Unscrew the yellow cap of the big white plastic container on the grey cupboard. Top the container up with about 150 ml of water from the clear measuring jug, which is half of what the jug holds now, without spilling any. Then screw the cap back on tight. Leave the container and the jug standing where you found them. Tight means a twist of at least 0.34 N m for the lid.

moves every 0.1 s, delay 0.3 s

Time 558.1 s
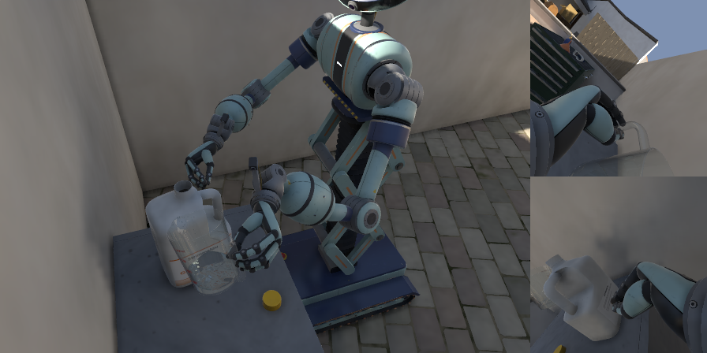C542 R454692455531535411405500467000t514539624i521548625m504549625r488551622e491692583 L484658357430512429429499570004t510465624i521449623m504443624r488440620e565699432

L496545487503501505500
L499542493502500503500t513468486i500506497r500507497
L501537498
L502529500e495500503
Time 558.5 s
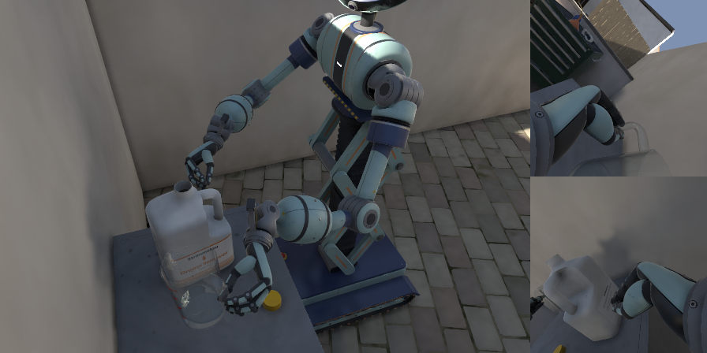C542 R454692455531535411405500467000t514539624i521548625m504549625r488551622e491692583 L480679348428509431431487571005t510465624i520448623m504443625r489439620e566702435

L502523501500501500500
L502518501t514469486i500508497r500507497
L502513501499500499500
L502511502498500497500
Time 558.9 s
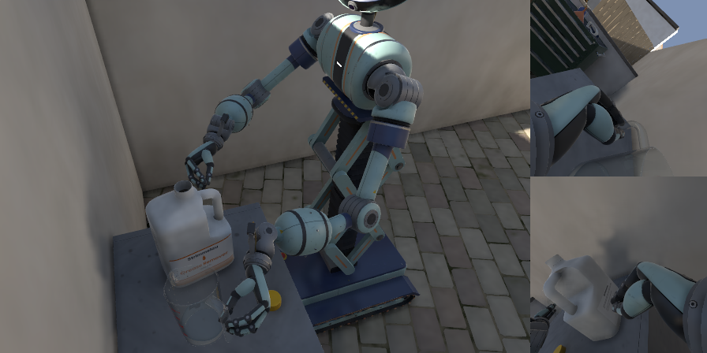C542 R454692455531535411405500467000t514539624i521548625m504549625r488551622e491692583 L480693347428509431431487571005t510464624i520447623m504442625r489439620e568705437

L502510502497500496500i499511495m501509496r500505498
L502509501497500496500
L502506500497500496500
Rt501503499 L503504500498500497500t510471486m500507497
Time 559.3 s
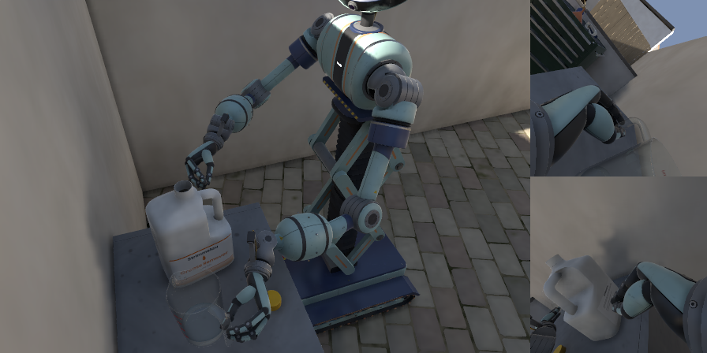C542 R454692455531535411405500467000t514539624i521548625m504549625r488551622e491692583 L480699347428510431431493572004t514463624i520444625m504443625r488442618e569706438

L502501501499500499500
hold
L502499502500500500500
L502499501
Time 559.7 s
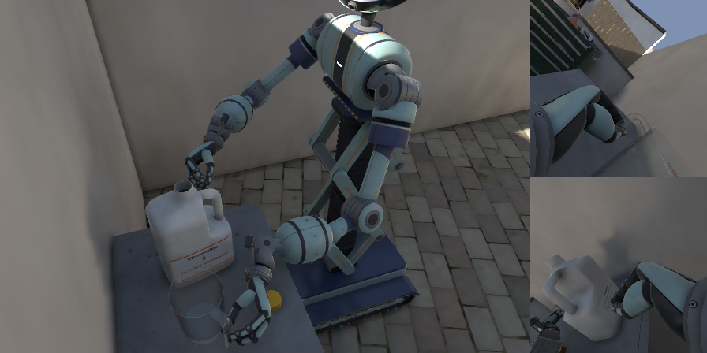C542 R454692455531535411405500467000t514539623i521548625m504549625r488551622e491692583 L480702347429510431430498572004t516462624i519443625m505443624r488444617e569706438

L502499501500500500500t506479491i500511496m500506498r500501500
Lt502493498i500504499m500502500r500501500
Lt500501500i500499500m500499500r500499500
hold
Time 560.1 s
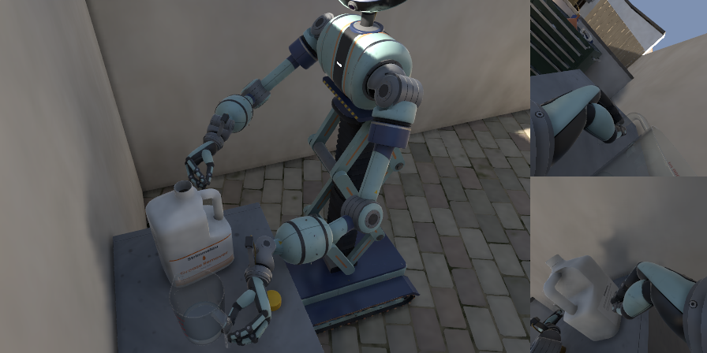C542 R454692455531535411405500467000t514539623i521548625m504549625r488551622e491692583 L480702347429510431430499572004t516462624i519443625m505443625r488444617e569706438

Li500499500r500498500
Lt501500500i500499500m500499500r500498500
Lt501502500i500497500m500497500r500497500
Lt500508500i500493500m500492500r500491502
